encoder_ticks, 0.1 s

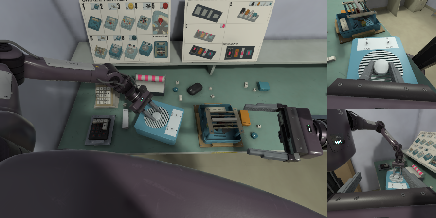R joints -44 68 43 132 -54 54 -139, 310 -167 362, -4 98 -21, 100 5 5, 110. L joints 83 51 -123 92 -27 39 -148, 423 131 91, -20 -74 -64, -96 27 0, 40. Torso joints 807. Base. Camera 119 16 701, 49 12 -86, 24 -97 0
1549,2819,2537,3545,1432,2665,468,110,2995,2631,648,3089,1735,2496,364,40,807,0,0,2048

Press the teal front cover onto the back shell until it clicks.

1549,2818,2539,3546,1430,2665,468,110,3016,2647,652,3114,1720,2493,372,31,807,0,0,2048
